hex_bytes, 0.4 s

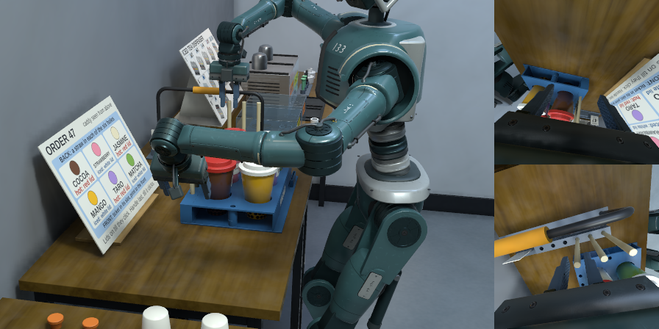R -45 580 1904, -1 100 1, 98 1 -18, 27. L -126 622 1363, 11 82 56, -98 1 19, 83. Base. Camera 769, 1 38 93, 100 -1 0

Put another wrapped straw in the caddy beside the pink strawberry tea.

80780785C800800800CEC8008008008008008003FD800800800
